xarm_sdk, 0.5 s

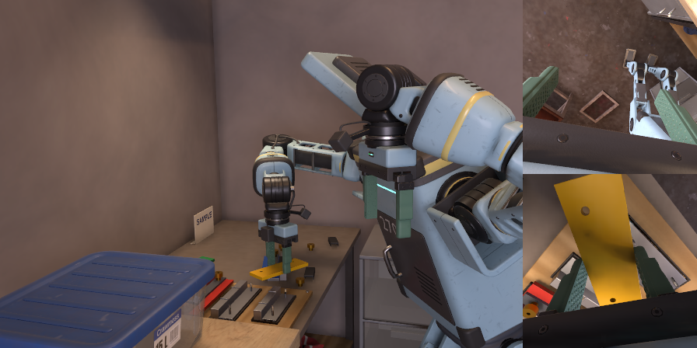R 360 -191 100, 0 0 -100, -44 90 0, 54. L 311 368 365, 0 1 -100, 0 -100 -1, 110. Base. Camera 661 1129 589, -19 -97 -17, -98 20 -3
right.set_servo_cartesian([359.9, -190.6, 99.6, 179.8, -0.2, -153.9])
right.set_gripper_position(413)
left.set_servo_cartesian([311.1, 367.8, 364.7, -179.6, 0.3, 0.0])
left.set_gripper_position(850)
base.move(0.0, 0.0, 0.0)

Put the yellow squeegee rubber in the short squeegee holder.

right.set_servo_cartesian([371.3, -112.7, 73.2, 179.7, 0.3, -121.1])
right.set_gripper_position(336)
left.set_servo_cartesian([310.8, 367.8, 365.0, -179.6, 0.2, 0.0])
base.move(0.1, -0.1, 0.0)
